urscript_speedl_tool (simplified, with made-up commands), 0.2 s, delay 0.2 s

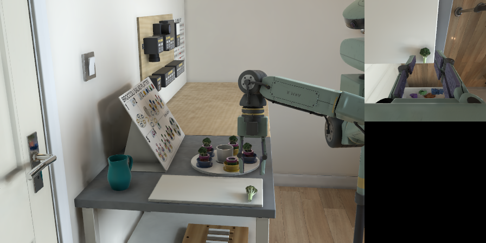R 187 452 1134, -3 99 -15, 98 0 -20, 45. Base. Camera 545, -1 26 96, 100 3 0

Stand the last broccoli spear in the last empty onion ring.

speedl(in_tool([0.000, 0.000, 0.010, 0.01, -0.05, 0.00]), a=5)
rq_move(160)
set_base([0.000, 0.000, 0.00])
